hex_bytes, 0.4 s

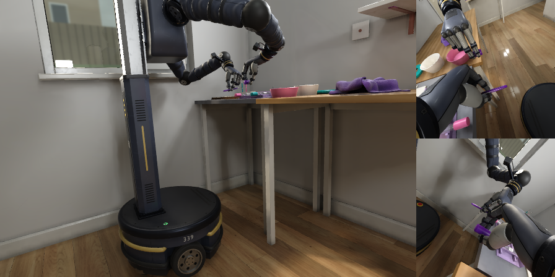R 203 -62 1229, -20 95 26, -57 -33 76, 14, tips 15 30 124, 24 59 126, 6 59 125, -10 43 55, -22 42 51. L 125 -32 1332, -21 96 -20, -66 1 75, 0, tips 15 -37 124, 17 -55 125, 7 -44 63, -10 -41 57, -22 -41 52. Base. Camera 807, -1 17 98, 100 6 0

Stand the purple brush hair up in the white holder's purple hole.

800800800800800800FFF80080080080080080080080080080080080080080080053097B6206FB5725D1FF380E7F780D7F380180C8008008007F57EF7F2800800800800800800
